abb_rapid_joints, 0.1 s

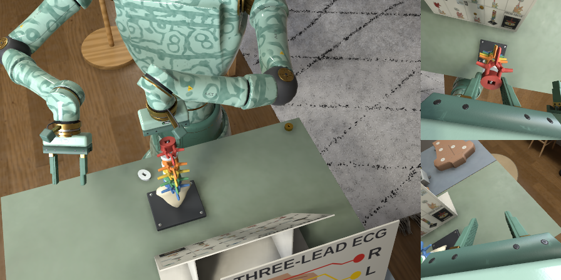R joints 67 40 -65 107 63 -88 -102, 594 -172 223, 64 10 -76, 15 -99 0, 61. L joints 89 19 -71 92 134 -137 -30, 489 67 302, 1 2 -100, 47 -88 -1, 41. Torso joints 326. Base. Camera 1144 300 1218, -59 -11 -80, -19 98 0
T_ROB_R: MoveAbsJ [66.5,40.4,-65.3,106.8,63.0,-88.0,-101.6], vmax, fine, tool0;
T_ROB_R: g_MoveTo 60.6;
T_ROB_L: MoveAbsJ [89.5,18.8,-71.0,92.1,133.7,-136.9,-29.8], vmax, fine, tool0;
T_ROB_L: g_MoveTo 40.9;
Set_torso [325.5];
Set_base [0.0,0.0,0.0];

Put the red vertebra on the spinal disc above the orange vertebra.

T_ROB_R: MoveAbsJ [66.7,40.5,-65.2,107.0,63.2,-88.3,-101.4], vmax, fine, tool0;
T_ROB_L: MoveAbsJ [86.8,18.6,-69.6,92.6,132.0,-138.0,-29.3], vmax, fine, tool0;
T_ROB_L: g_MoveTo 31.1;
Set_torso [324.0];
Set_base [0.1,0.0,0.0];
